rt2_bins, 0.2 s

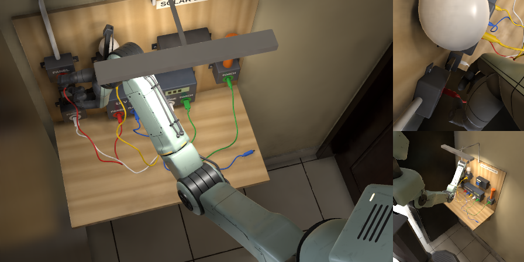R 826 80 1211, 62 70 -35, -17 -31 -94, 9, tips 22 36 129, 24 76 131, 8 52 89, -13 48 79. Base. Camera 134 317 2405, 29 -32 -90, -64 -76 7

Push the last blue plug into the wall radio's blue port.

0 116 126 131 128 128 128 232 128 128 128 128 128 128 128 128 128 128 128 128 128 128 128
